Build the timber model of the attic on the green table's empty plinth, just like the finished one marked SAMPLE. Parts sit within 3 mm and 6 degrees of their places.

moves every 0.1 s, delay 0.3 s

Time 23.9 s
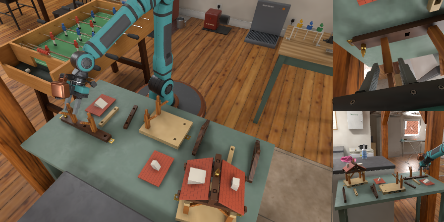C545 R390682430470577444588500452042

hold
R500499500500500500460
R500499501500500500460
R501499501500500500460
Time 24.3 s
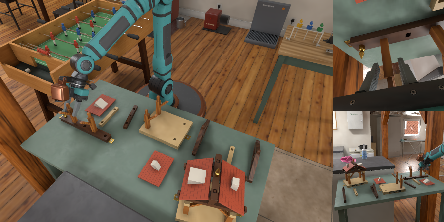C545 R389684429470577444588500452042

R501499501500500500478
hold
hold
hold
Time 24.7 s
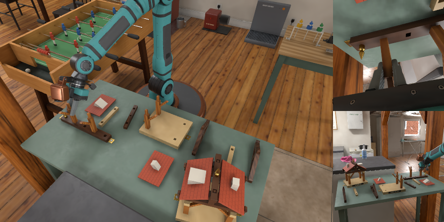C545 R389684429470577444588500452017

hold
R500492501
R500483501
R501469501
R503458500500502500500
R510447499500508500500
R519440497500515500500
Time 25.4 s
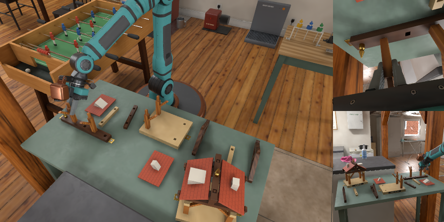C545 R389682429470577444588500452017

R533442494500520501500
R545448491500523501500
R556460488500524501500
R562471487499524500500
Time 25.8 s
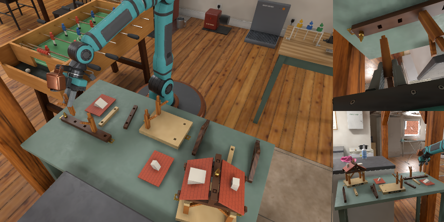C545 R392667428466577446584499446017

R567482486499524500500
R569490486499524500500
R570495486500524500500
R570498486500524500500
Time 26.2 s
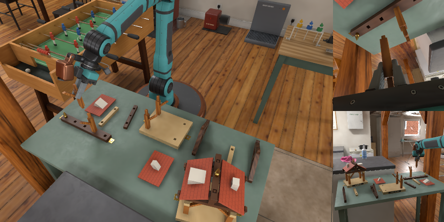C545 R408653425453577457567500426017

R571499486500524500500
R572499486500524500500
R572500486500524499500
R572500486500524499500
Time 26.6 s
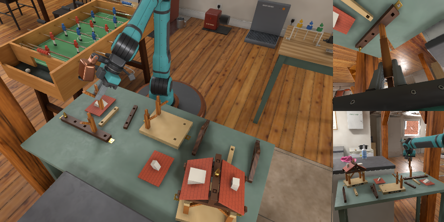C545 R434650419442577473542500409017

R572500487500524499500
R573501487501524499500
R573503487501524499500
R573507487501524499500
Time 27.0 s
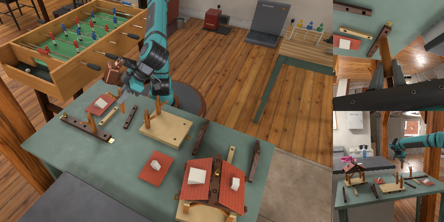C545 R454650415437576487519499402017

R571514487501524499500
R569522488501524499500
R562535490501525499500
R554545492501524499500
